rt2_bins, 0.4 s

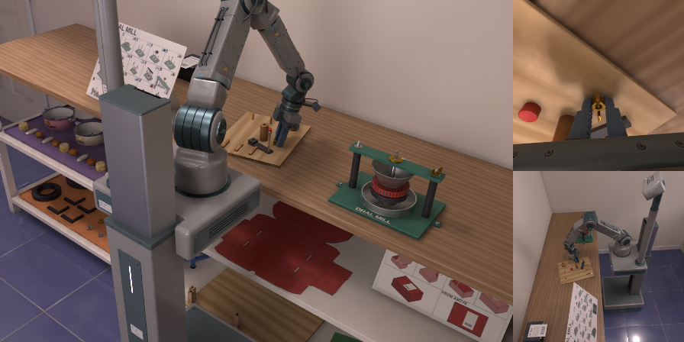R 485 34 28, -22 15 -97, -57 -82 0, 17. Base. Camera -876 -844 929, 69 49 -53, 60 -80 4

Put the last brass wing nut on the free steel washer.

0 127 118 148 128 128 126 254 128 128 128
